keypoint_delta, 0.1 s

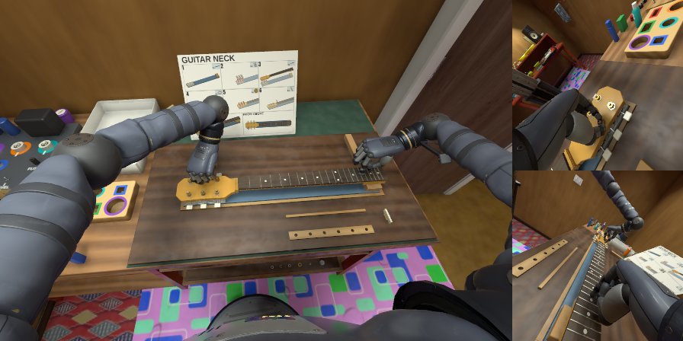R 325 561 403, -32 94 -12, -94 -33 -6, 0, tips 21 44 80, 18 41 122, 6 43 75, -10 40 66, -22 39 60. L -165 569 382, 0 100 0, 41 0 91, 2, tips 15 -35 124, 16 -58 124, 6 -45 63, -10 -43 56, -22 -42 51. Base. Head -9 54. Camera 1492, 0 81 59, 100 0 0

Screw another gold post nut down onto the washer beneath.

R500504500506501500497498500t500500500i500497499m500500500r500500500l499500500 L500499501502500504498500496t500501500i500499500m500500500r500500500l501501500 B500500500
